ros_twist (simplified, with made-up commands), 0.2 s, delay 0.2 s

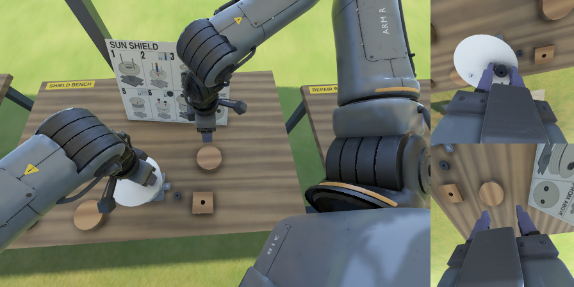R 363 -244 182, 0 0 -100, 62 -78 0, 60. L 420 -25 170, 0 0 -100, -97 -23 0, 37. Camera 193 -47 682, 22 -32 -92, -82 -58 0

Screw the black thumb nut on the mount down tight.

right_twist: {linear: {x: 0.000, y: 0.000, z: 0.000}, angular: {x: 0.00, y: 0.00, z: 0.00}}
right_gripper: {position: 0.060}
left_twist: {linear: {x: 0.002, y: 0.000, z: -0.001}, angular: {x: -0.02, y: 0.02, z: -0.16}}
left_gripper: {position: 0.000}
